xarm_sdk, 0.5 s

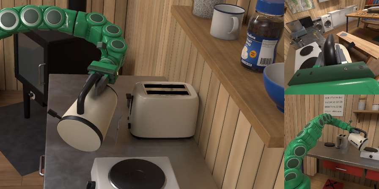R 642 -413 304, -44 -86 -25, -89 46 -1, 28. Camera 530 -1704 968, 19 87 -46, 98 -16 10
arm.set_servo_cartesian([642.4, -412.8, 304.2, -177.3, -75.4, -120.0])
arm.set_gripper_position(256)

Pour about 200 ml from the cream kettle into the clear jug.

arm.set_servo_cartesian([643.8, -409.1, 308.4, -176.6, -78.1, -120.8])
arm.set_gripper_position(0)
